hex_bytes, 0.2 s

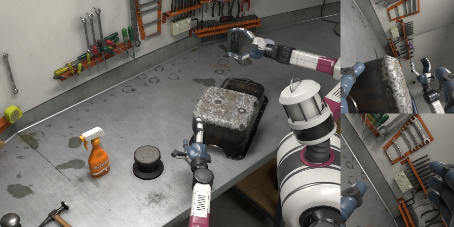R 252 1158 1876, -89 0 45, 24 -85 47, 85, tips 0 -52 145, 23 50 147, 0 50 147, -23 50 147. L 52 1242 1381, -13 -5 99, 40 -91 0, 100, tips 0 63 148, 23 -99 132, 0 -54 150, -23 -99 132. Camera 1434, -1 64 77, 100 2 0

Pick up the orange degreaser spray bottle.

A5E77B9117D18388C55348008008008008008008008008008008008009CF85B7A08E09CDA1F1ED8007E17F980080180C8008227F480080180C
